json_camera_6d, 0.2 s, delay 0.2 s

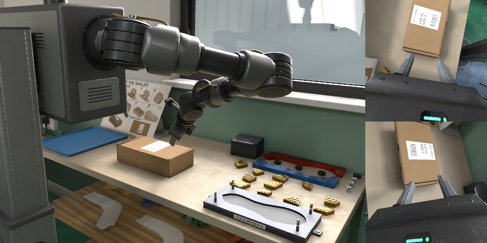R -19 56 1272, -21 51 84, 53 -66 54, 60. L -267 -22 1467, 42 91 -3, -61 25 -75, 59. Base. Camera 1346, 1 -97 -26
{"right": {"position": [-0.019, 0.056, 1.272], "rotation": [-0.821, -0.557, 0.127, 0.530, -0.658, 0.535], "gripper": 0.060}, "left": {"position": [-0.267, -0.022, 1.467], "rotation": [0.675, -0.337, -0.656, -0.605, 0.255, -0.754], "gripper": 0.059}, "base": [0.000, 0.000, 0.000]}

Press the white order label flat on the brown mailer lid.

{"done": true}
